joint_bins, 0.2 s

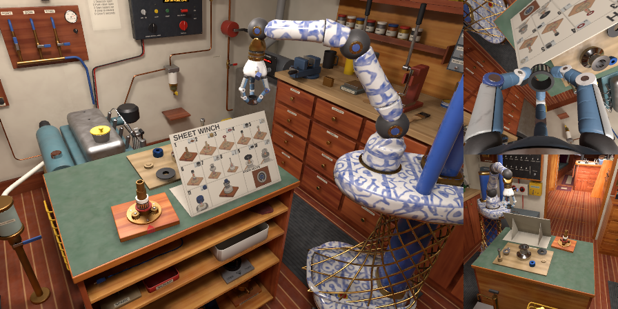R joints 0 29 -1 63 1 87 15, 596 24 333, 1 0 -100, 96 -26 1, 37, tips 0 -26 146, 23 13 146, -23 13 146. Torso joints 571. Base. Camera 455 1183 793, 16 -84 -53, -98 -20 3

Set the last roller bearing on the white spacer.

129 127 128 129 128 128 127 40 128 128 128 128 128 128 128 128 128 128 138 169 128
